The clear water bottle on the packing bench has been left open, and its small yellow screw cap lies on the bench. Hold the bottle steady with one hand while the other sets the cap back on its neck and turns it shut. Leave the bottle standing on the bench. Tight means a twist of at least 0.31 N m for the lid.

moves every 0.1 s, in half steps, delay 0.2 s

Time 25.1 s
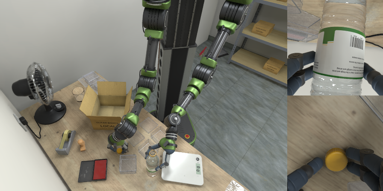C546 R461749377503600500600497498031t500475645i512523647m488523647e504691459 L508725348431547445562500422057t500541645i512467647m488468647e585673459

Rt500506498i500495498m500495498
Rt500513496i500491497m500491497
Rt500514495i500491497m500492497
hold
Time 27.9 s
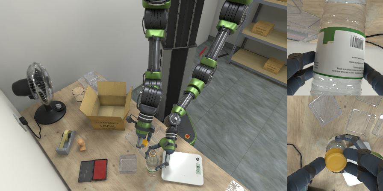C546 R501684352501600498538502592024t500479644i512520646m488520646e512680438 L508725348431547445562500422057t500541645i512467647m488468647e585673459

R532502484504486498500
hold
Rm500484494
hold
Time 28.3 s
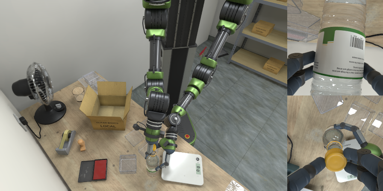C546 R508685347501600502527497596024t500479644i512520646m488520646e514677435 L508725348431547445562500422057t500541645i512467647m488468647e585673459

hold
R501508506
R499520506
R497530508
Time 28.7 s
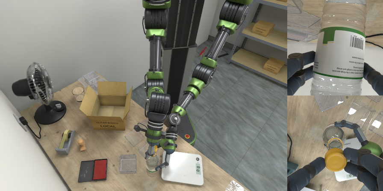C546 R508685347501600502527497596024t500479644i512520646m488519646e514677435 L508725348431547445562500422057t500541645i512467647m488468647e585673459

R497534506
R499532506
R502526504
R502520504
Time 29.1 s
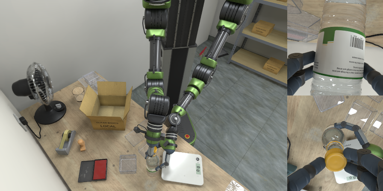C546 R507690348502600502527497596024t500479644i512520646m488519646e513679437 L508725348431547445562500422057t500541645i512467647m488468647e585673459

R502516502
R502514502
R502512504
hold
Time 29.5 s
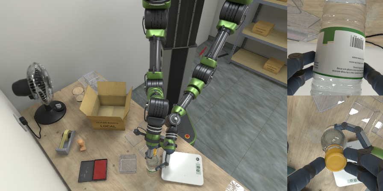C546 R507693348501600502527497596024t500479644i512520646m488519646e513680439 L508725348431547445562500422057t500541645i512467647m488468647e585673459

hold
hold
R502498502500534502500t500517494m500485494
R502498502500568500500t500515495i500486495m500486495
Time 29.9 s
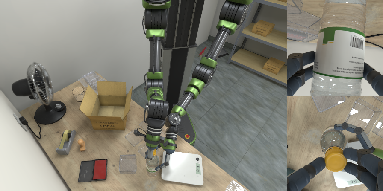C546 R507695348502600502527497596024t500479644i512520646m488519646e513681439 L508725348431547445562500422057t500541645i512467647m488468647e585673459

R502498504500594500500t500514496i500487496m500487496
R502498504500604500500m500488496
R500498504500608502500t500513496i500488496
R500496504500610502500m500489496
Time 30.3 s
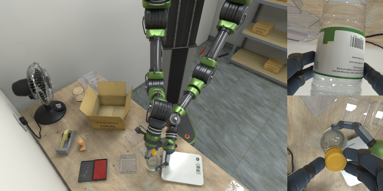C546 R507695348503600502558497581024t500478645i512520646m488519646e516679437 L508725348431547445562500422057t500541645i512467647m488468647e585673459

R499496506500610502500
R499496506500604502500i500489497
R502496504500576502500t500513496
hold
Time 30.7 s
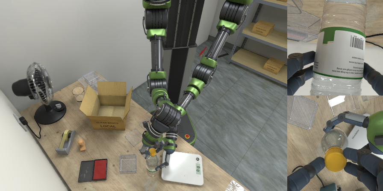C546 R507695348503600501594497533025t500478645i512519646m488519646e518675432 L508725348431547445562500422057t500541645i512467647m488468647e585673459

hold
hold
hold
hold
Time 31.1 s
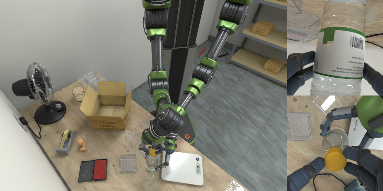C546 R507695348503600500600497508025t500478645i512520646m488519646e519673430 L508725348431547445562500422057t500541645i512466647m488468647e585673459

Rt500506498i500494498m500495498
R504496504500498500500t500501500i500499500m500499500
R504496504500496500500t500499500i500502500m500501500
R504496504498494500500t500498500i500503500m500503500
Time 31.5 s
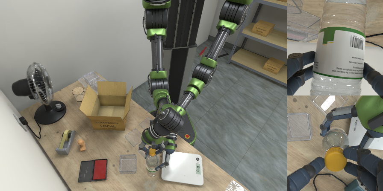C546 R507695348503600500600497508026t500477645i512520646m488520646e519673430 L508725348431547445562500422057t500541645i512466647m488468647e585673459

Rt500497500i500504500m500504500
R504498504498488500500t500495500i500506500m500506500
R504498504494462499500t500497500
R502498504490432499500t500498500
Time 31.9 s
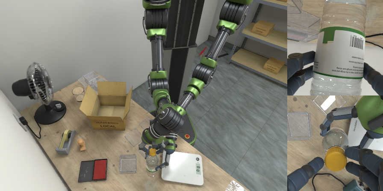C546 R507694348503600500599497511031t500475645i512523647m488523646e519673430 L508725348431547445562500422057t500541645i512466647m488468647e585673459

R502498504486408498500
R500498504486396496500
R502498504485392494500
R500498502485392492500
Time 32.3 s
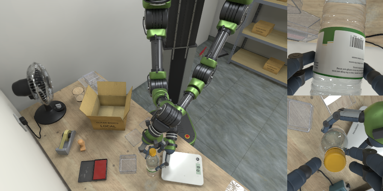C546 R507695348504600497592497539039t500471645i512528647m488527646e518677435 L508725348431547445562500422057t500541645i512466647m488468647e585673459

R500498502487392488500
R500496500489398489500
R500496502493426491500
hold
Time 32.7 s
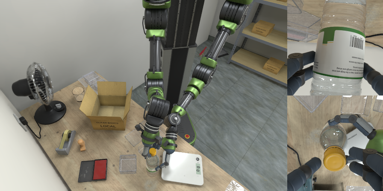C546 R507695348513599495547498588039t500471645i512528647m488527646e512683442 L508725348431547445562500422057t500541645i512466647m488468647e585673459

R502496502496484498500
hold
hold
hold
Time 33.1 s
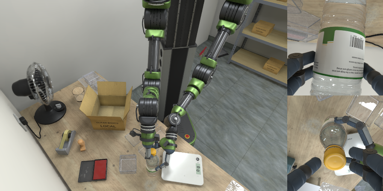C546 R507695348517598496523500597039t500471645i512528647m488527646e510683443 L508725348431547445562500422057t500541645i512466647m488468647e585673459

R502498502t500508500i500491500m500492500
R502498502500502500500t500502500i500498500m500499500
R502498502500504500500t500506498i500495498m500495499 Lm500516496
R502498502500512500500t500505500i500494500m500495500
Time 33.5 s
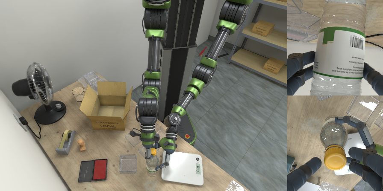C546 R507695348517598496523500597032t500475645i512524647m488524646e510683443 L508725348431547445562500422057t500541645i512466647m488468647e585673459

R502498504500544500500t500504500i500496500m500496500
R501498506500578500500t500499500i500501500m500501500
R501498506500606500500t500504498i500497498m500497499
R503498506500620500500t500510497i500493498m500493498
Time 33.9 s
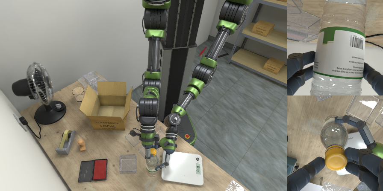C546 R507695348517598495531500595027t500477645i512522647m488522646e510683443 L508725348431547445562500422057t500541645i512467647m488468647e585673459

R503498506500624502500t500513495i500491497m500491497
R503498506500626502500t500512496
R504498504500626502500t500512496i500490497m500490497
R504496504500620502500
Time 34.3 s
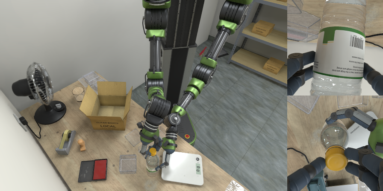C546 R507695348512598487580499560025t500479644i512521646m488521646e515683442 L508725348431547445562500422057t500541645i512467647m488468647e585673459

R502496504500588502500
R502496504500550504500
R500496504500520502500
R502496504
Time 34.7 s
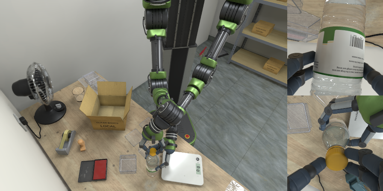C546 R507695349500598482600499496025t500479644i512521646m488521646e519678435 L508725348431547445562500422057t500541645i512467647m488468647e585673459

hold
hold
Rt500506499i500495499m500495499
R504498502500498500500t500499500i500499500m500499500
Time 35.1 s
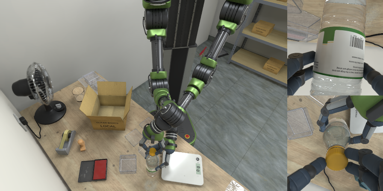C546 R507695349499598482600500491025t500479644i512521646m488521646e520677435 L508725348431547445562500422057t500541645i512467647m488468647e585673459

R504496502500496500500t500499500i500502500m500502500
R504496502500494502500t500498500i500503500m500503500
R504498504500494502500t500497500i500504500m500504500
R504498504500488502500
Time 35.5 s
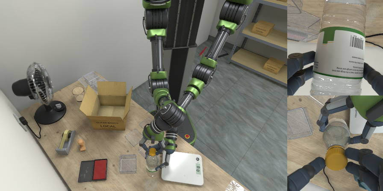C546 R507695349499598483600500492029t500477645i512523646m488523646e520677435 L508725348431547445562500422057t500541645i512467647m488468647e585673459

R502498502500458500500t500497500
R500498502500422500500t500497500i500502500m500502500
R498498502500394500500
R498496502498382500500
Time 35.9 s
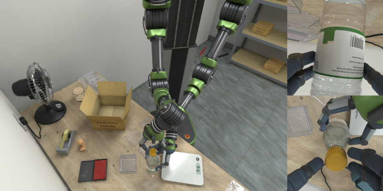C546 R507695349500598483600500500035t500474645i512526646m488526646e520678436 L508725348431547445562500422057t500541645i512467647m488468647e585673459

R498496502498378500500m500501500
R500496500498376500500t500499500i500501500
R500496500498376500500
R500496498496382500500
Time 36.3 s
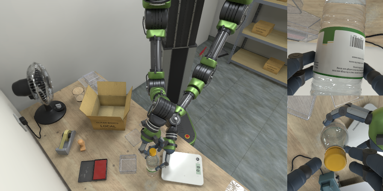C546 R507695349512599488577499564038t500472645i512527646m488527646e514683443 L508725348431547445562500422057t500541645i512467647m488468647e585673459

R500496500496414500500
hold
R504496502498480500500
R504496504
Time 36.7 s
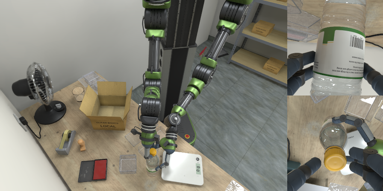C546 R507695348517598495532499595040t500471645i512528646m488528646e510683443 L508725348431547445562500422057t500541645i512467647m488468647e585673459

hold
hold
R500498502500502500500t500507500i500492500m500492500
R500498500t500501500i500499500m500500501
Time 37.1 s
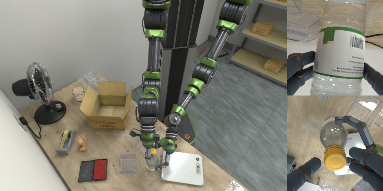C546 R507695348517598496523500597040t500471645i512528646m488528646e510683443 L508725348431547445562500422057t500541645i512467647m488468647e585673459

R500498500500504500500t500505499i500496499m500496499
R502496502500512500500t500504500i500496500m500495500
R504498504500544500500t500503501m500495500
R503498506500578500500t500500501
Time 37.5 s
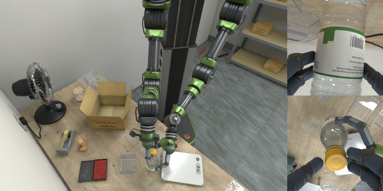C546 R507695348517598496524500597031t500476644i512524646m488524646e510683442 L508725348431547445562500422057t500541645i512467647m488468647e585673459

R503498506500606500500i500499500m500499500
R503498506500620502500t500507498i500497499m500496499
R501498506500626502500t500512496i500493498m500492497
R501498506500626502500t500514495i500491497m500490496
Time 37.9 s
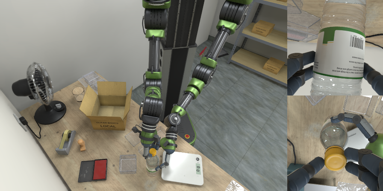C546 R507695348515598490562499579028t500476646i512521646m488522647e514683443 L508725348431547445562500422057t500541645i512467647m488468647e585673459

R501498506500626502500t500512496i500491497m500489497
R504498504500620502500t500512496i500490497m500488497
R504496504500588502500
R502496504500550502500
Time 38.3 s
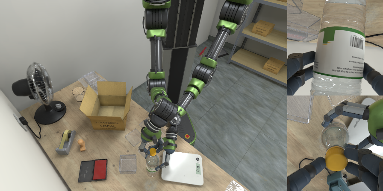C546 R507695349505598483598499521025t500479644i512520646m488521646e518680438 L508725348431547445562500422057t500541645i512467647m488468647e585673459

R502496504500520502500
hold
hold
hold
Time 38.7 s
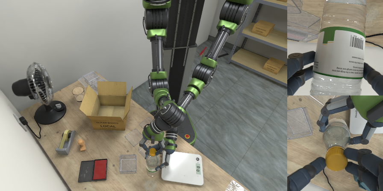C546 R507695349499598482600500491025t500479644i512520646m488521646e520677435 L508725348431547445562500422057t500541645i512467647m488468647e585673459

R504498502500498500500t500506498i500495499m500494498
Rt500501500i500499500m500499500
R504498502500496500500t500499500i500501500m500502500
R504496504500494502500t500498500i500503500m500503500
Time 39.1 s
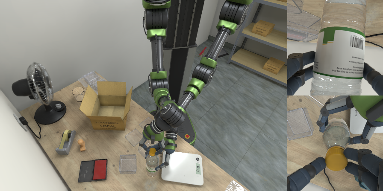C546 R507695349499598483600500491026t500478645i512521646m488521646e520677435 L508725348431547445562500422057t500541645i512467647m488468647e585673459

R504496504500494502500t500497500i500504500m500504500
R502498504500488500500t500495500i500505500m500505500
R502498502500458500500
R500498502500422500500
